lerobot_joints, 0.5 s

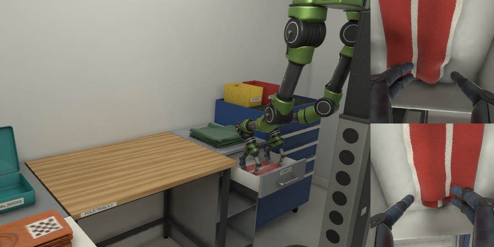R joints -10 7 65 7 -110 11, 405 -153 737, 2 0 -100, 100 -1 2, 65, tips 0 -42 145, 12 41 146, -12 41 146. L joints -22 12 58 13 -107 21, 408 65 736, 2 0 -100, -100 2 -2, 66, tips 0 42 145, 12 -41 146, -12 -41 146. Torso joints 732. Base. Camera -672 1460 1497, 73 -62 -28, -64 -77 3
{"right_j1.pos": -9.7, "right_j2.pos": 6.8, "right_j3.pos": 64.9, "right_j4.pos": 7.1, "right_j5.pos": -109.8, "right_j6.pos": 10.5, "right_grip.pos": 52, "right_thumb_x.pos": 0.0, "right_thumb_y.pos": -41.9, "right_thumb_z.pos": 145.4, "right_index_x.pos": 11.5, "right_index_y.pos": 40.5, "right_index_z.pos": 146.4, "right_middle_x.pos": -11.5, "right_middle_y.pos": 40.9, "right_middle_z.pos": 146.4, "left_j1.pos": -21.9, "left_j2.pos": 12.0, "left_j3.pos": 57.9, "left_j4.pos": 13.3, "left_j5.pos": -106.5, "left_j6.pos": 20.5, "left_grip.pos": 53, "left_thumb_x.pos": 0.0, "left_thumb_y.pos": 42.1, "left_thumb_z.pos": 145.3, "left_index_x.pos": 11.5, "left_index_y.pos": -41.3, "left_index_z.pos": 146.3, "left_middle_x.pos": -11.5, "left_middle_y.pos": -41.5, "left_middle_z.pos": 146.5, "t1.pos": 731.6, "forward.pos": 0.0, "left.pos": 0.0, "turn_left.pos": 0.0}

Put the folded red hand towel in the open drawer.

{"right_j1.pos": -9.3, "right_j2.pos": 6.8, "right_j3.pos": 64.9, "right_j4.pos": 6.8, "right_j5.pos": -109.8, "right_j6.pos": 10.1, "right_grip.pos": 29, "right_thumb_x.pos": 0.0, "right_thumb_y.pos": -23.8, "right_thumb_z.pos": 143.5, "right_index_x.pos": 11.5, "right_index_y.pos": 24.8, "right_index_z.pos": 145.5, "right_middle_x.pos": -11.5, "right_middle_y.pos": 25.2, "right_middle_z.pos": 145.5, "left_j1.pos": -21.4, "left_j2.pos": 12.1, "left_j3.pos": 57.6, "left_j4.pos": 13.0, "left_j5.pos": -106.4, "left_j6.pos": 20.0, "left_grip.pos": 27, "left_thumb_x.pos": 0.0, "left_thumb_y.pos": 25.0, "left_thumb_z.pos": 144.4, "left_index_x.pos": 11.5, "left_index_y.pos": -25.6, "left_index_z.pos": 145.4, "left_middle_x.pos": -11.5, "left_middle_y.pos": -25.8, "left_middle_z.pos": 145.6, "t1.pos": 731.6, "forward.pos": 0.1, "left.pos": 0.2, "turn_left.pos": 0.0}
